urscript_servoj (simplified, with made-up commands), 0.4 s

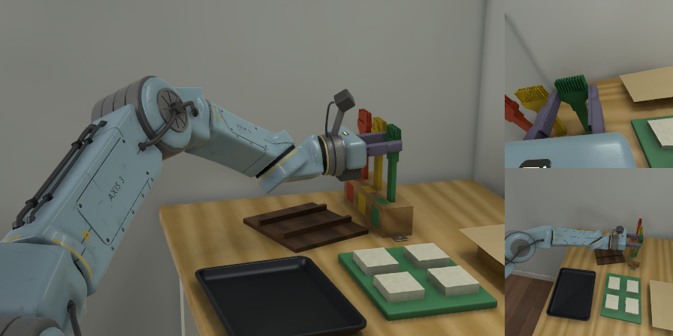R joints -12 68 -30 58 -108 57 -62, 849 -157 153, 57 -82 6, -82 -58 0, 42. Torso joints 454. Camera -421 -431 528, 88 36 -31, 37 -93 -1
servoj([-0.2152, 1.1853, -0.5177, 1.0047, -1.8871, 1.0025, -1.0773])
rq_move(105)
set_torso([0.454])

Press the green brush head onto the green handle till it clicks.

servoj([-0.2155, 1.1905, -0.5187, 1.0043, -1.8881, 1.0037, -1.0722])
rq_move(52)
